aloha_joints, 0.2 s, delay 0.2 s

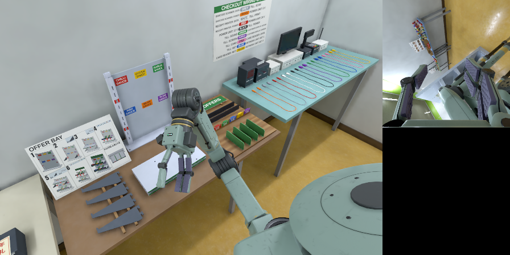R joints -4 86 -20 96 -38 104 102, 402 259 509, -80 40 -45, 14 -61 -78, 72. Torso joints 613. Base. Camera 77 279 983, 73 -18 -66, -28 -96 -5
[-0.063, 1.509, -0.356, 1.672, -0.655, 1.812, 1.779, 0.60, 0.613, 0.000, 0.000, 0.000]

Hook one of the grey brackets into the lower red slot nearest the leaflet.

[0.083, 1.609, -0.660, 1.851, -0.936, 1.734, 1.652, 0.60, 0.616, 0.000, 0.000, 0.000]
